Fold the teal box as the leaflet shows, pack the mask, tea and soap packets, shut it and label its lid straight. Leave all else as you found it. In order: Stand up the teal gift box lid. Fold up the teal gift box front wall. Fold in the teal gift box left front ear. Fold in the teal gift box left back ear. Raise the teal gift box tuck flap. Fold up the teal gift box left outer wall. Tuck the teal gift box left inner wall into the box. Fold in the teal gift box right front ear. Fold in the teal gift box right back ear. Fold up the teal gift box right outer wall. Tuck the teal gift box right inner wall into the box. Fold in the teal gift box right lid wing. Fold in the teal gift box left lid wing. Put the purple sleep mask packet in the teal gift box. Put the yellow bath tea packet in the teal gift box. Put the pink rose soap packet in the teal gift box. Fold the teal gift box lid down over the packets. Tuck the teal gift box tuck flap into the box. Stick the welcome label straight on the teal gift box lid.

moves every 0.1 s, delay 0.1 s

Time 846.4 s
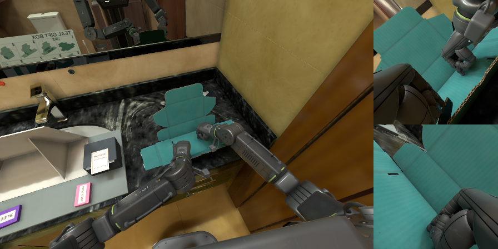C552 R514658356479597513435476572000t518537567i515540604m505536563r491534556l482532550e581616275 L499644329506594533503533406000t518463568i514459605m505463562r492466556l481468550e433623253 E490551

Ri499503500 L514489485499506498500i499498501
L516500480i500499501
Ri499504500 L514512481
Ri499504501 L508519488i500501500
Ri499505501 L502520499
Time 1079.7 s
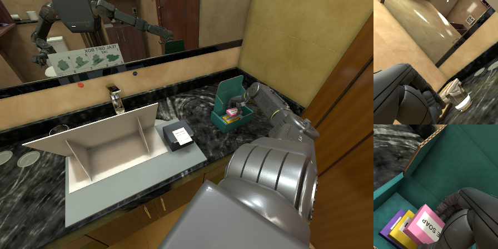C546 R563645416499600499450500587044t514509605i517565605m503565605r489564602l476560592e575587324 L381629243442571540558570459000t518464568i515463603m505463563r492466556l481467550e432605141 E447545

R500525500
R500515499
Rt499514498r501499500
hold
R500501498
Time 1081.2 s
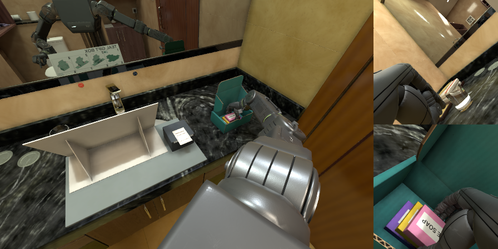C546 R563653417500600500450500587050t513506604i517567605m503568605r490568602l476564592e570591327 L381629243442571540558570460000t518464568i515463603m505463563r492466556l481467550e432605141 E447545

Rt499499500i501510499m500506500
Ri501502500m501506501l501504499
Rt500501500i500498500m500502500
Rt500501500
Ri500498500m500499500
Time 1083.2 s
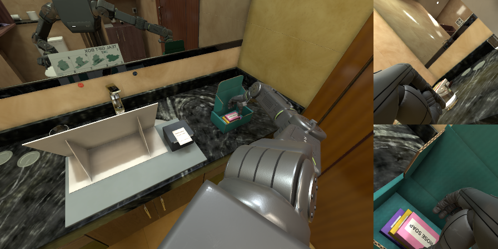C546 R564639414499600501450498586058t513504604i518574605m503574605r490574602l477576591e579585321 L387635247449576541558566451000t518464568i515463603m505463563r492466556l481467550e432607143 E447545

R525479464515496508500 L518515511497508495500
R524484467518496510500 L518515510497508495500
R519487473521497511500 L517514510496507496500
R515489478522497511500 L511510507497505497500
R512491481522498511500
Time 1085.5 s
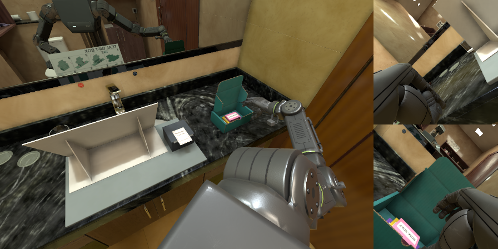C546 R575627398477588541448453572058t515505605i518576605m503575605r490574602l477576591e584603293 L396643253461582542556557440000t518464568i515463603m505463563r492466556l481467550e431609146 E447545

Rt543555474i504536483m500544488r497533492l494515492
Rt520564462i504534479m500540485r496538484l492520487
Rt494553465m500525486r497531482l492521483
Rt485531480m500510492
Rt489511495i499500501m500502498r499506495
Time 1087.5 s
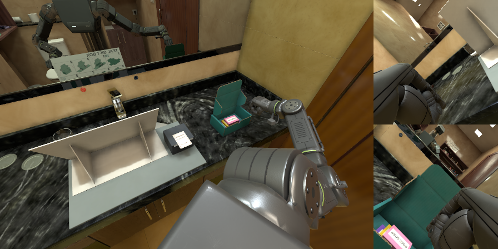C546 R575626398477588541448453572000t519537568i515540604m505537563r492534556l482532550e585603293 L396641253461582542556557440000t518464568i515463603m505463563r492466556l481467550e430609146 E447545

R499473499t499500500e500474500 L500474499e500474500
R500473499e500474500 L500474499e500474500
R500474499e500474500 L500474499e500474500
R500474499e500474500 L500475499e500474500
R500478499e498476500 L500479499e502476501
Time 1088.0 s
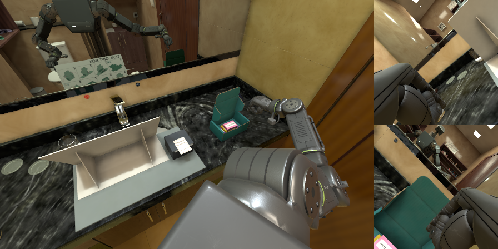C546 R575625398477588541448453572000t518537568i515540604m505537563r492534556l482532550e585603293 L396641253461582542556557440000t518464568i515463603m505463563r492466556l481467550e430609145 E447545

R500485499e498482500 L499486499e503482501
Le502490501
hold
R499499499
hold
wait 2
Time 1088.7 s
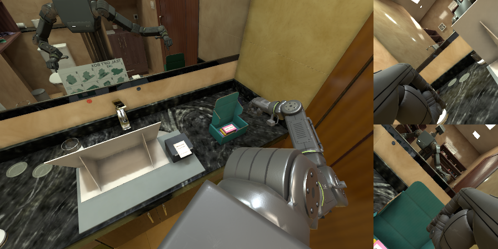C546 R575627398477588541448453572000t518537568i515540604m505537563r492534556l482532550e584603293 L396643253461582542556557440000t518464568i515463603m505463563r492466556l481467550e430608146 E447545

hold
R498499499 L500500499
R496499499 B500499498
R494499498 B500497497
R493499498500499500500 B500496496
R491499499 B500496495
R488499499500498500500 B500496494
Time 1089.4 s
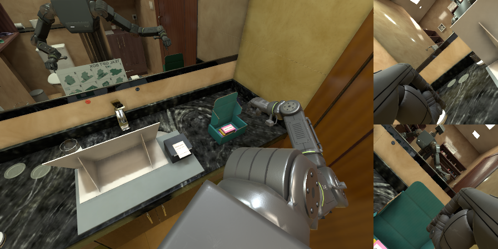C546 R574627398477588541448453571000t518537568i515540604m505537563r492534556l482532550e584603293 L396643253461582542556557440000t518464568i515463603m505463563r492466556l481467550e431608146 E447545

R486499497 B500494494
R483499496500498500500 B500493493
R482499496500498500500 B500493491
R480500497500497500500 B500492490
R478499496 B500491490
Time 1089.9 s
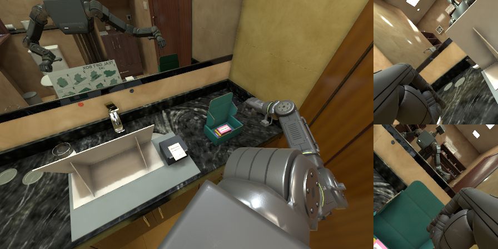C546 R568627397476588540446454570000t518537568i515540604m505537563r492534556l482532550e584604292 L396643253461582542556557440000t518464568i515463603m505463563r492466556l481467550e431608146 E447545

R476499495500497501500 B500490489
R474500495500497501500 B500490488
R472499494500496500500 B500489487
R470499493500496500500 B500489486
R469499492500496500500 B500488486
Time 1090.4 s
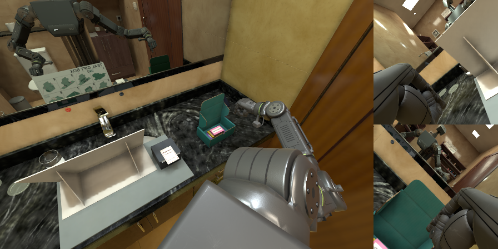C546 R557627395474588539443453568000t518537568i515540604m505537563r492534556l482532550e583605291 L396643253461582542556557440000t518464568i515463603m505463563r492466556l481467550e431608146 E447545

R468500492500496501500 B500487485
R467499491500496500500 B500486484
R465500491500496500500e499501499 B500486483
R464499490500495500500e500501499 B500486483
R463499489500495501500e499502500 B500485483
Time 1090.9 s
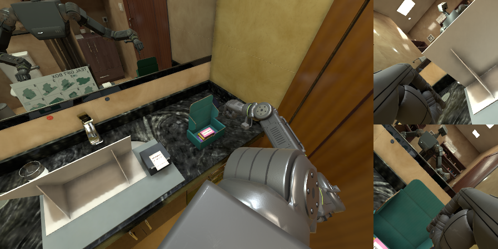C546 R543627392472588537439454565000t518537568i515540604m505537563r492534556l482532550e582607290 L396643253461582542556557440000t518464568i515463603m505463563r492466556l481467550e431608146 E447545

R462499487500495501500 B500484482
R461499487500495500500 B500484481
R460500487500495500500 B499484481
R460499486500495500500 B499484481
R460499484500495501500 B500484481
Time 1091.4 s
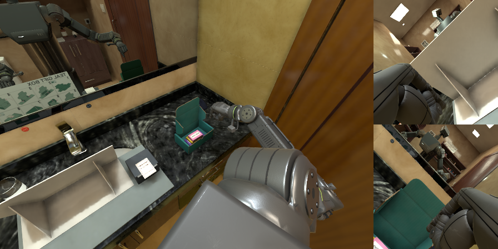C546 R527627387470589535435454560000t518537568i515540604m505537563r492534556l482532550e581607290 L396643253461582542556557440000t518464568i515463603m505463563r492466556l481467550e431608146 E447545

R459499483500495501500 B500483480
R458499483500494501500 B500483480
R458499482500494500500 B500483480
R459499482500494500500 B500483480
R459499480500495500500 B500482479
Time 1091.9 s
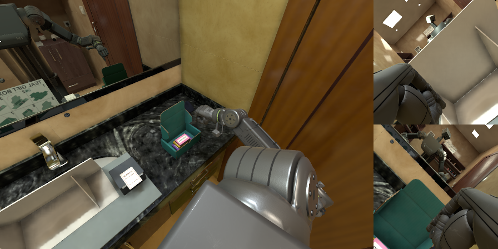C546 R509627380467588533431453555000t518537568i515540604m505537563r492534556l482532550e577610291 L396643253461582542556557440000t518464568i515463603m505463563r492466556l481467550e431608146 E447545

R459499480500495500500 B500482479
R460499479500495501500 B500482479
R460499479500494501500 B500483480
R461499478500494500500 B500483480
R461499478500494500500 B499483480
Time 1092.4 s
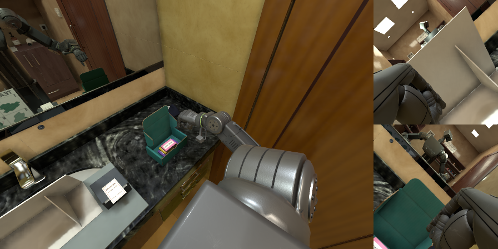C546 R491627372464588530427453550000t518537568i515540604m505537563r492534556l482532550e571615293 L396643253461582542556557440000t518464568i515463603m505463563r492466556l481467550e431608146 E447545

R462499477500495500500 B499483480
R463499477500495501500 B500484481
R464499477500495501500 B500484481
R465499477500495500500 B500484481
R466499477500495500500 B500484482
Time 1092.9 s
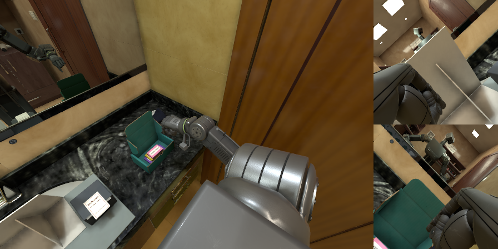C546 R475627363462588528423453544000t518537568i515540604m505537563r492534556l482532550e563620294 L396643253461582542556557440000t518464568i515463603m505463563r492466556l481467550e431608146 E447545

R468499477500495500500 B500485482
R469499478500495500500 B500485483
R470498478500495501500 B500486483
R471499478500496501500 B500486484
R473499478500496500500 B500487484
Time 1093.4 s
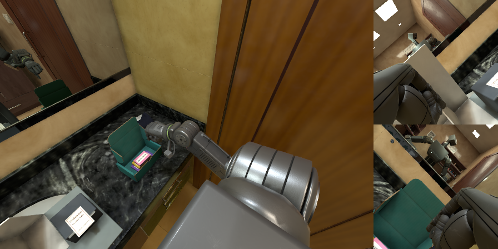C546 R461627353460588525420453538000t518537568i515540604m505537563r492534556l482532550e554624294 L396643253461582542556557440000t518464568i515463603m505463563r492466556l481467550e431608146 E447545

R474499478500496500500 B500488485
R476499480500496500500 B500488486
R477499480500496500500 B500488487
R479499482500496500500 B500489488
R481499483 B500490488
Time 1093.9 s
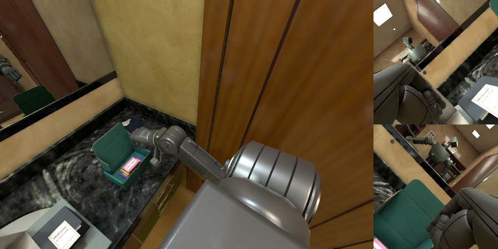C546 R449627345459588523418454534000t518537568i515540604m505537563r492534556l482532550e546627293 L397643253461582542556557440000t518464568i515463603m505463563r492466556l481467550e431608146 E447545

R482499483500497501500e484504493 B500491489
R484499484500497501500 B500492490
R485499485 B500493491
R487499487500498500500 B500493492
R488499489500498500500 B500494493
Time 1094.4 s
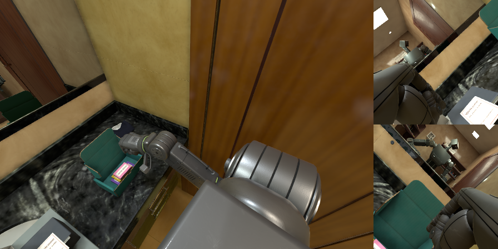C546 R441627338458588521417453530000t518537568i515540604m505537563r492534556l482532550e540629291 L397643253461582542556557440000t518464568i515463603m505463563r492466556l481467550e431608146 E447545

R490499491500498500500 B500495494
R492500491 B500495495
R494500492500499500500 B500496496
R496499494 B500497497
R497499496500499500500 B500498498
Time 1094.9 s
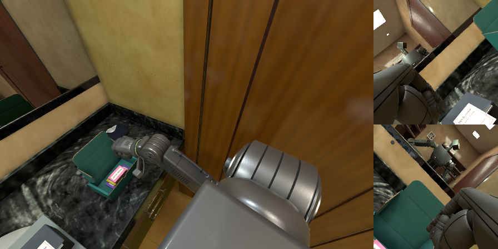C546 R437627334457588520416453528000t518537568i515540604m505537563r492534556l482532550e536629290 L397643253461582542556557440000t518464568i515463603m505463563r492466556l481467550e431608146 E447545

R498499497
hold
hold
hold
hold
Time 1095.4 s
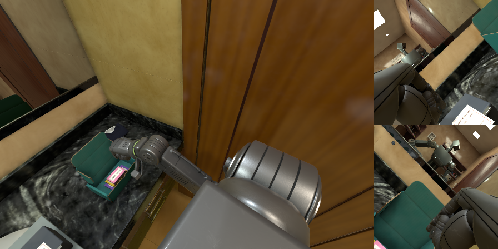C546 R436627333457588519416453528000t518537568i515540604m505537563r492534556l482532550e535629290 L397643253461582542556557440000t518464568i515463603m505463563r492466556l481467550e431608146 E447545

hold
E508502
E532506
E565512
E596517
E612521
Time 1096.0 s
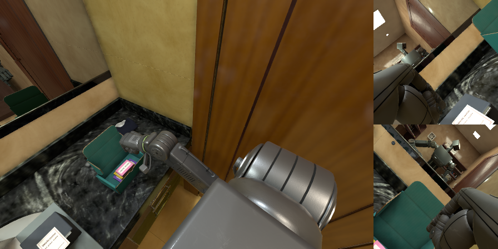C547 R448627340460588524420453537000t518537568i515540604m505537563r492534556l482532550e542629286 L400643264466582546549557434000t518464568i515463603m505463563r492466556l481467550e422608154 E454546

E610520
E588516
E554510
hold
hold
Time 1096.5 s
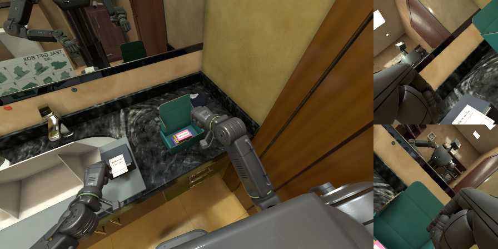C552 R509625352477588541448453572000t518537568i515540604m505537563r492534556l482532550e565627259 L431641310493582557510557419000t518464568i515463603m505463563r492466556l481467550e396606203 E483552

hold
hold
hold
hold
R488496509502499501500 L514505514499502498500
R476493519504499503500e488499521 L527510529498505496500
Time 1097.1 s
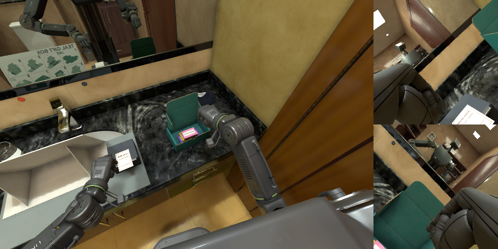C553 R513625352478588542451453573000t518537568i515540604m505537563r492534556l482532550e565627257 L433641313495582557507557418000t518464568i515463603m505463563r492466556l481467550e395606207 E485552

R467491527506499504500e486497530 L537514541497507494500
R464491530506499505500e489495533 L541515545497508493500
R463491530507498505500e489493534 L542515545497508493500
R463490528507498505500e485493532 L542514544497508493500
R464489527507498504500e486491533 L542514543497508493500
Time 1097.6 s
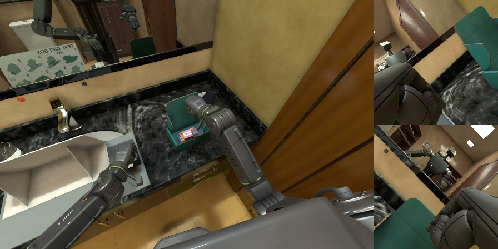C553 R499621364473583548452445568000t518537568i515540604m505537563r492534556l482532550e560626268 L449647330508584553504553415000t518464568i515463603m505463563r492466556l481467550e403614222 E485552

R466490526506499504500e488489533 L542514543497508493500
R476493519504499503500e494491525 L541514544497508493500
R487496510e497494514 L541515545497508493500
L540515543497508493500
L537516540497507494500
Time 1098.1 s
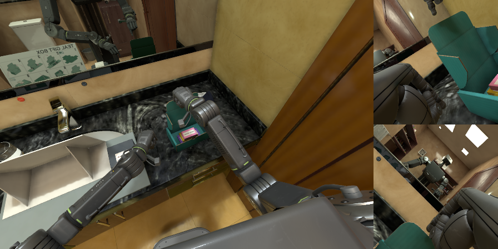C553 R488618372469579552453439564000t518537568i515540604m505537563r492534556l482532550e556622279 L467654349522585548500549413000t518464568i515463603m505463563r492466556l481467550e415618242 E485552

L530519533498505496500
L521522527499503497500
L513524518
L507524511
L503522504
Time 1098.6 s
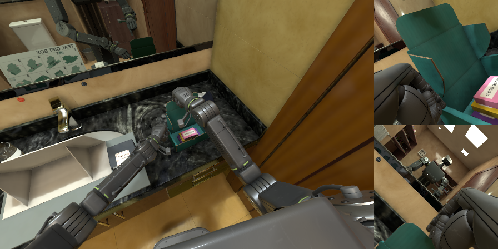C553 R487618372468579553454439564000t518537568i515540604m505537563r492534556l482532550e556622279 L477663361529585544497547412000t518464568i515463603m505463563r492466556l481467550e428617257 E485552

L501518500
L499513498
R500500500
Li499499500
R500501503500500500500
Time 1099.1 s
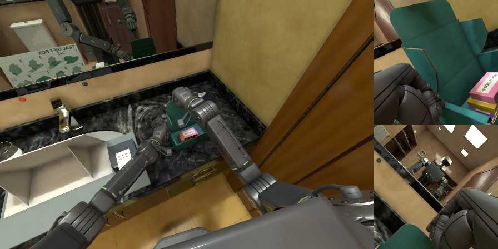C553 R487618373468579553454438564000t518537568i515540604m505537563r492534556l482532550e556622281 L478666364530584546497549413000t518464568i515461604m505463563r492466556l481467550e434618260 E485552

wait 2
Li499499500
hold
R501502504
Li499499500
R501502504 Li499498500
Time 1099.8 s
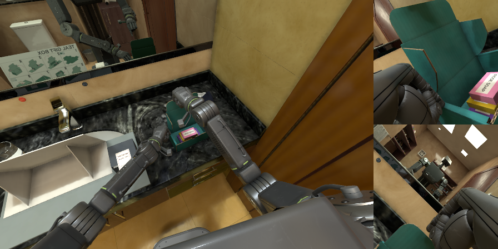C553 R487618374468579553454438564000t518537568i515540604m505537563r492534556l482532550e556622281 L478666363530584546497549413000t518464568i515461604m505463563r492466556l481467550e434618260 E485552

hold
hold
R494501514
R488502525e492490521
R486507529e494488525 Li499498500
R489512524e496490519
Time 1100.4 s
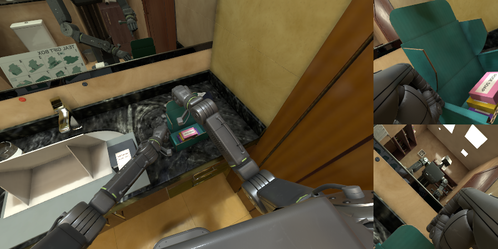C553 R486618377468579553454438564000t518537568i515540604m505537563r492534556l482532550e554621284 L478666363530584546497549413000t518463568i515460604m505463563r492466556l481467550e434618260 E485552

R495519513e499496507
R501523502
R508522488499500500500
R514517475498500499500 L499512501i499497500
R519514467 Li499497500
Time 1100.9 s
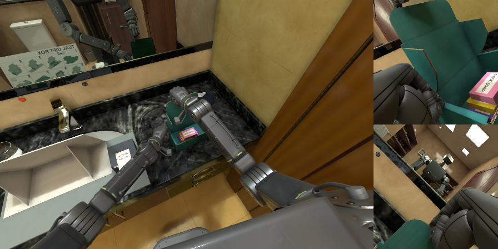C553 R484625381468579553453439564000t518537568i515540604m505537563r492534556l482532550e555619287 L478666363530584546497549413000t518463568i515461604m505463563r492466556l481467550e434618260 E485552

R521514463497500498500 Li499497500
R521516462497500498500 Li499496500
R521519462497500498500
R520523464 Li499496501
R519527466498500499500 Li499495501
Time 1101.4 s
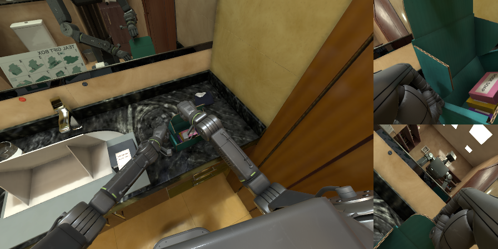C553 R492632365470581550452442566000t518537568i514540605m505537563r492534556l482532550e564624273 L478666363530584546497549413000t518463568i514460604m505463563r492466556l481467550e434618260 E485552

R517531469498500498500
R516535472498500498500 Li499494501
R515539475498500499500 Li499494501
R513541478498500499500 Li498493501
R511543482
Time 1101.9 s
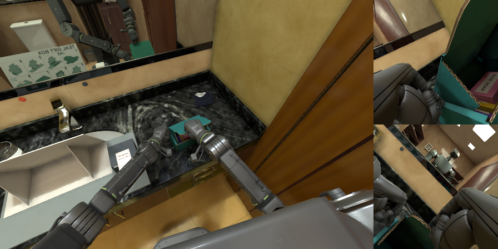C553 R500644351472583549451444567000t518537568i514541605m505537563r492534556l482532550e571626258 L478666363530584546497549413000t518463568i514459605m505463563r492466556l481467550e434618260 E485552

R508544487i500499500 Li498493501
R505541492 Li498493501
R503534497i500499499 Li498492501
R501523500i500498499
hold
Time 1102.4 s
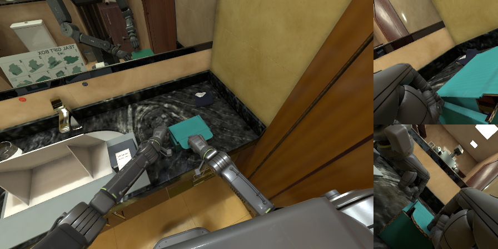C553 R503661345472583548451445567000t518537568i514541605m505537563r492534556l482532550e571626251 L478666363530584546497549413000t518463568i514459605m505463563r492466556l481467550e434618260 E485552

Ri500498499 Li498492501
Li498491501
Ri500498499
Ri500499500
Ri500498500
Li498491501
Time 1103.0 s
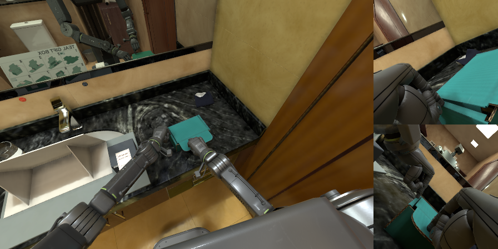C553 R503664345472583548451445568000t518537568i514540604m505537563r492534556l482532550e571626251 L478666363530584546497549413000t518463568i514458605m505463563r492466556l481467550e434618260 E485552

R500503503i500497499 Li498491501
Ri500499500 Li498490501
hold
R500502503
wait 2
R500509504500500500500
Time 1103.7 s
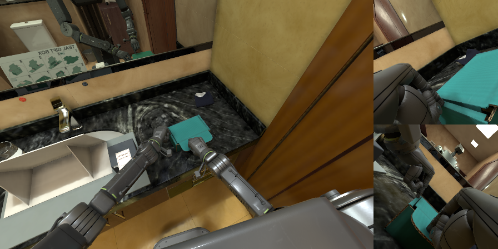C553 R503664345472583548451445568000t518537568i515539604m505537563r492534556l482532550e571626251 L478666363530584546497549413000t518463568i514458605m505463563r492466556l481467550e434618260 E485552

R499517504501500501500i500501500 Li498490502
R498522506
R497523509
R495521512 Li498490502
R494518515
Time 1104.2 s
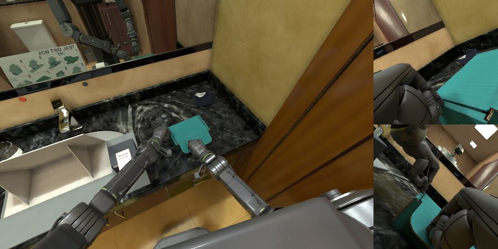C552 R503670346471582549451443567000t518537568i515538604m505537563r492534556l482532550e569627252 L478667363530584546497549413000t518463568i514457605m505463563r492466556l481467550e434618260 E485552

R495513513 Li498490501
Li498490501
Ri499503501 Li498490501
Ri499504501
Li498491501
